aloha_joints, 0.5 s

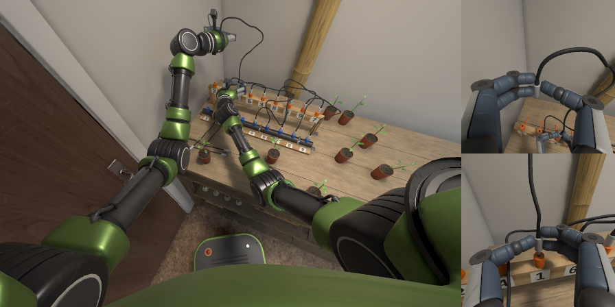R joints -17 28 72 -48 -23 137, 827 -150 1042, 76 -64 -7, -64 -77 7, 5, tips 0 -11 126, 12 10 130, -12 12 130. L joints -16 50 75 49 -62 57, 863 -76 1253, 93 -29 -24, -31 -95 -5, 5, tips 0 10 129, 12 -11 130, -12 -12 131. Torso joints 618. Base. Camera 103 -9 1608, 50 -7 -86, -13 -99 0
[-0.272, 0.874, 1.301, 0.849, -1.079, 0.999, 0.04, 0.000, 0.010, 0.129, 0.012, -0.011, 0.130, -0.012, -0.012, 0.131, -0.293, 0.483, 1.255, -0.838, -0.394, 2.388, 0.04, 0.000, -0.011, 0.126, 0.012, 0.010, 0.130, -0.012, 0.012, 0.130, 0.618, 0.000, 0.000, 0.000]

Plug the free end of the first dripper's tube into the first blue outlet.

[-0.272, 0.875, 1.298, 0.850, -1.079, 0.998, 0.00, 0.000, 0.001, 0.123, 0.012, -0.004, 0.126, -0.012, -0.003, 0.127, -0.293, 0.485, 1.232, -0.870, -0.383, 2.424, 0.00, 0.000, -0.005, 0.123, 0.012, 0.004, 0.127, -0.012, 0.005, 0.126, 0.618, 0.000, 0.000, 0.000]
